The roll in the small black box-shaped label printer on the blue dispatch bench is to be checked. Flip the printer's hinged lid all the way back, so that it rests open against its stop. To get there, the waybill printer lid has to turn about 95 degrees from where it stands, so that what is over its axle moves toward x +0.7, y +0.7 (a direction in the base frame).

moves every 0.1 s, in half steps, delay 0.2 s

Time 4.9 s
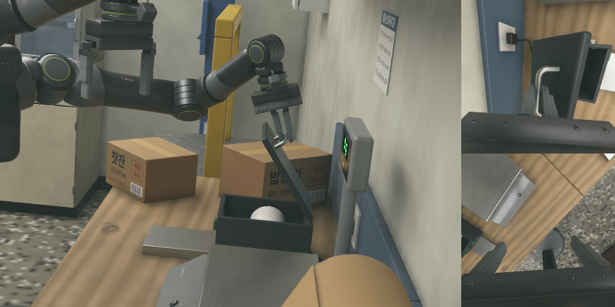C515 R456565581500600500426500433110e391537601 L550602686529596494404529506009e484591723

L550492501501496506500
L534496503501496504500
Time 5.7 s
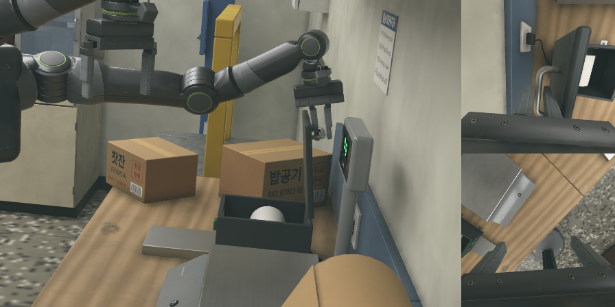C515 R457564581500600500426500433110e391537602 L564600686522598495403522505018e488580704

L488446500498500486500
L482424501499500478500
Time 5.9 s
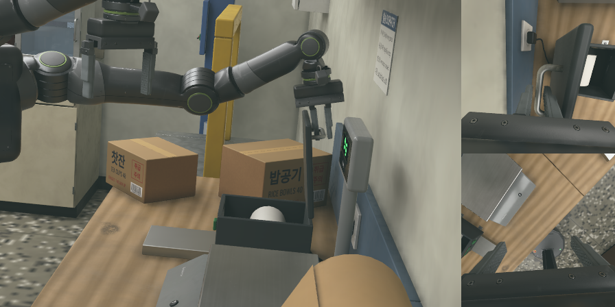C515 R457564581500600500426500433110e391537601 L564598686525597496403525504018e488581705

R487502506 L473418502498500471500
L455436506498500473500
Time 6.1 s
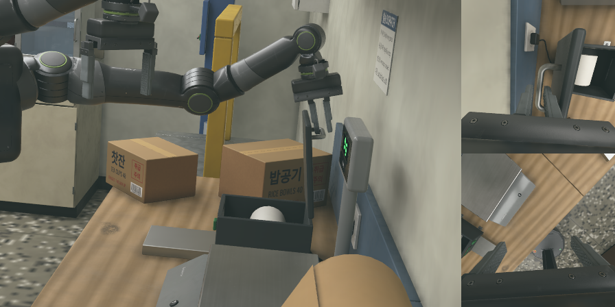C515 R457565581500600500426500433110e391537601 L563592686530595495405530504018e488580708

L435464505497500477500
R490502503 L423498505498500484500
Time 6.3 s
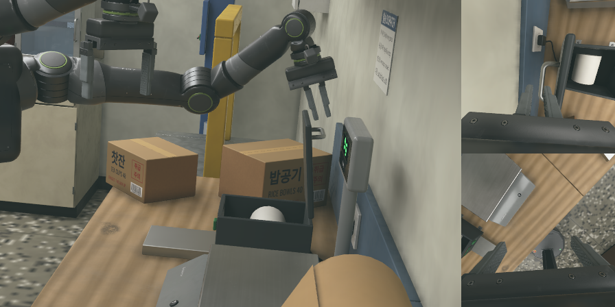C515 R456564581500600500426500433110e391536602 L558582686542590495410543504018e487582714

L423528505499500490500
L447548503
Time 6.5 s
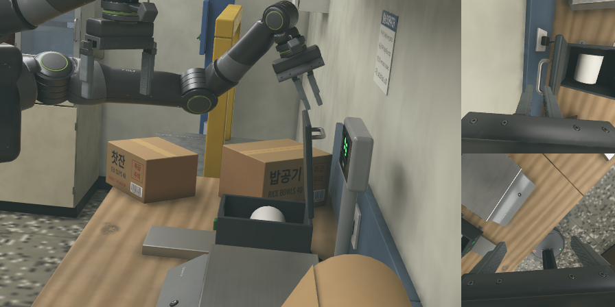C515 R456564581500600500426500433110e391536602 L552581686548588495412548504018e484584725

L480554499
L516536498
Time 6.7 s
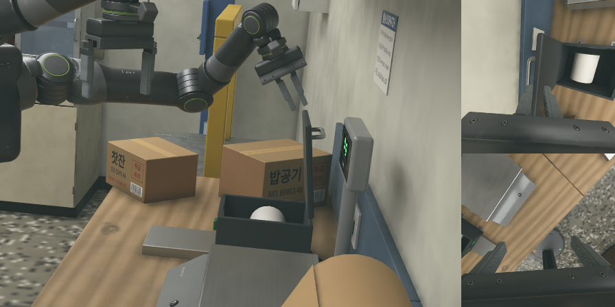C515 R456564581500600500426500433110e391537601 L545585687551586495414551504018e481585735

L543512498
L555496496
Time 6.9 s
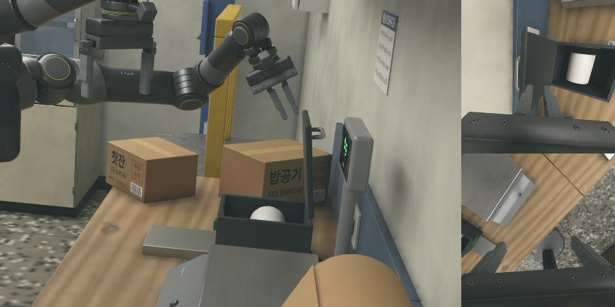C515 R456564581500600500426500433110e391537601 L545591687551586495414551504018e480587735

L555490496
L541490498
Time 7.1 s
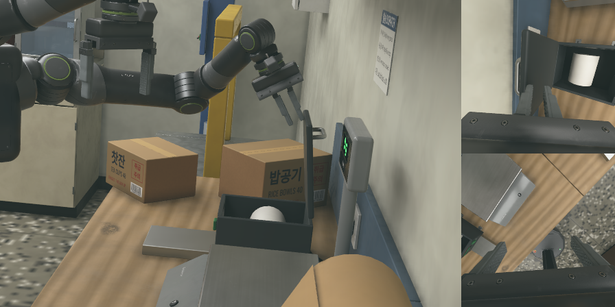C515 R456565581500600500426500433110e391537601 L551591686550586494414550504017e483588729

L524494501
L510496501
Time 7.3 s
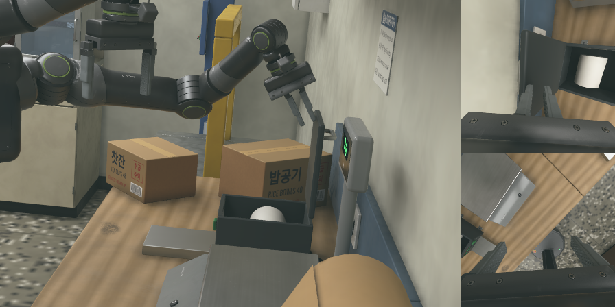C515 R457565581500600500426500433110e391537601 L557591686550587494413550504017e484588724

hold
L500496502
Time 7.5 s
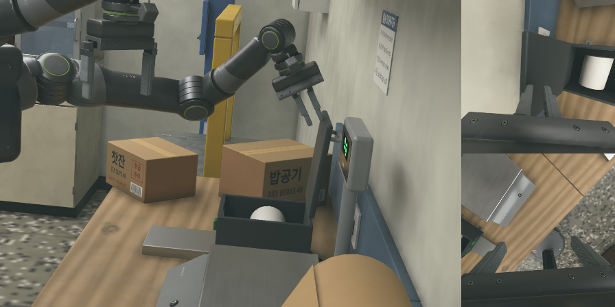C515 R456564581500600500426500433110e391537601 L559591686549587494413550504016e485588722

hold
L495496503
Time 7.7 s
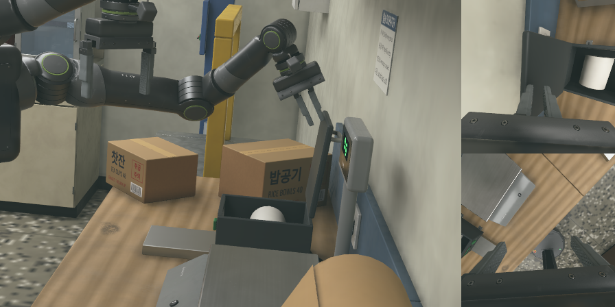C515 R456564581500600500426500433110e391537601 L559590686549587494413550504016e485588722

R490502503 L479496503
L457496504500500498540
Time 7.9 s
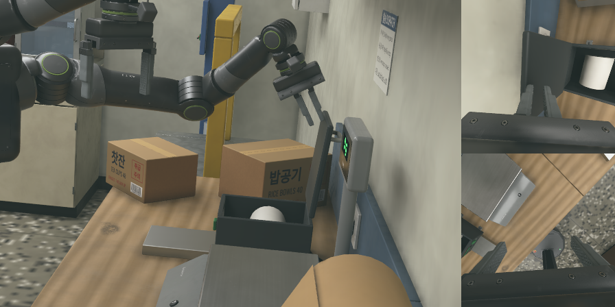C515 R456564581500600500426500433110e391537601 L559591686550587494413550504017e485588722

L435496505500500498540
L420496507500500500540
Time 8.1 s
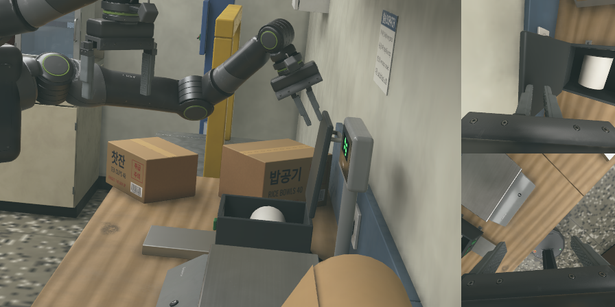C515 R457565581500600500426500433110e391537601 L555590686550586495414550504018e484588726

L416498506498500500540
L419498505498500500540
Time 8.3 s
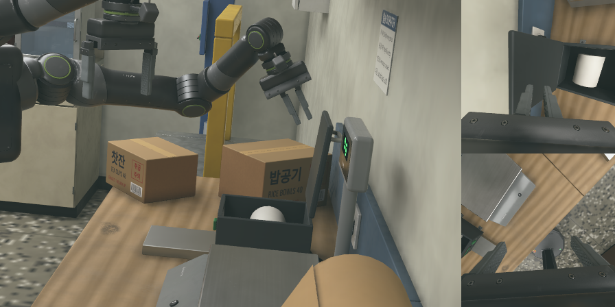C515 R457564581500600500426500433110e391537602 L547590687550586495414551504022e481587734

L431500502500500502540
L449500503500500502528
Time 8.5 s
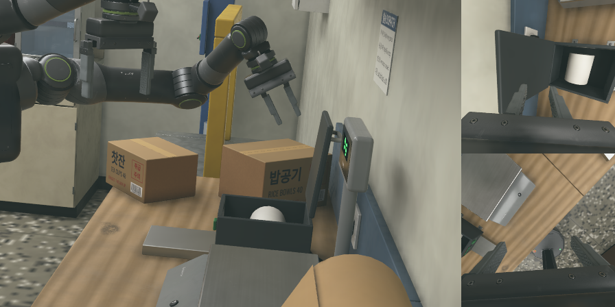C515 R456564581500600500426500433110e390536602 L537590687551586495414551504059e477583742

R492504501 L473500502
L490498501
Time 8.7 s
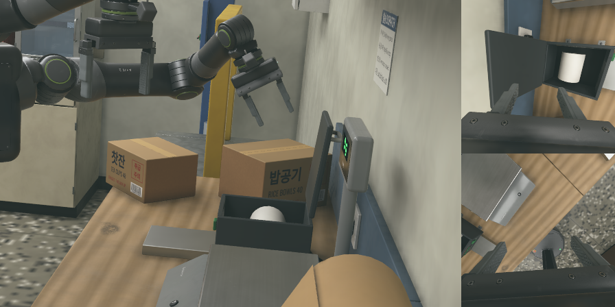C515 R456564581500600500426500433110e390536602 L533590687551586495414551504079e475579746

L494498501500502502500
L496498501
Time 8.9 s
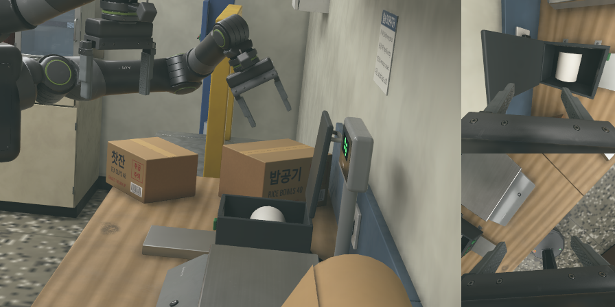C515 R456565581500600500426500433110e390536602 L533590687551586495414551504079e475578747

hold
hold
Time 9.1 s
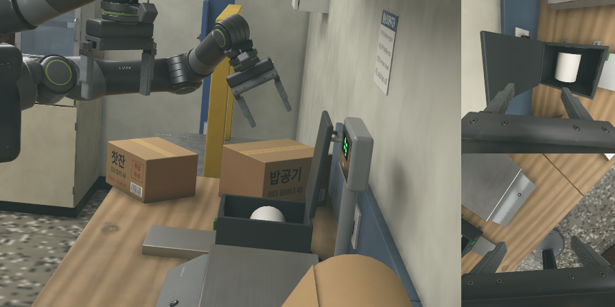C515 R456565581500600500426500433110e390536602 L533591687550587494414550504079e475578747

hold
hold
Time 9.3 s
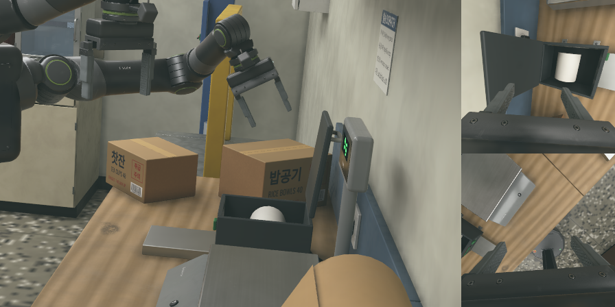C515 R456565581500600500426500433110e390536602 L533590687550587494414550504079e475578747

hold
hold
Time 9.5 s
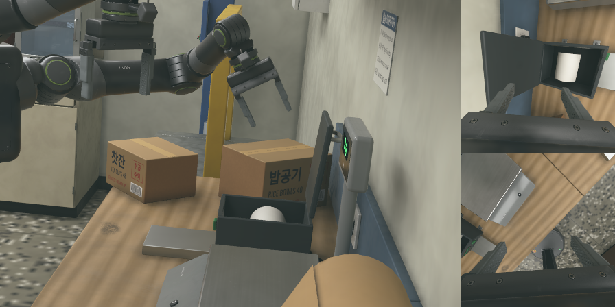C515 R456565581500600500426500433110e390536602 L533590687550587494414550504079e475578747

hold
hold
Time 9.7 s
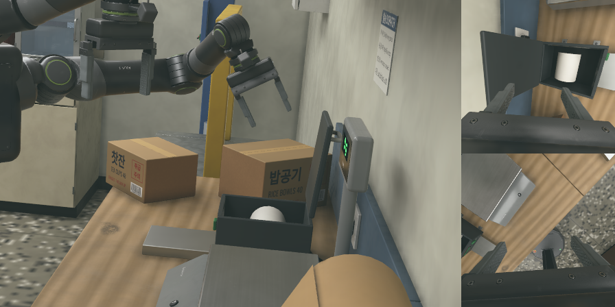C515 R456565581500600500426500433110e390536602 L533590687550587494414550504079e475578747

hold
hold
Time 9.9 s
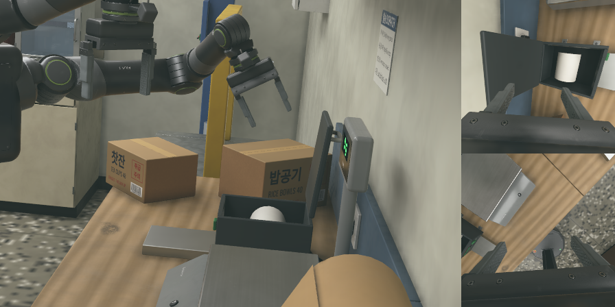C515 R456565581500600500426500433110e390536602 L533590687550587494414550504079e475578747

done
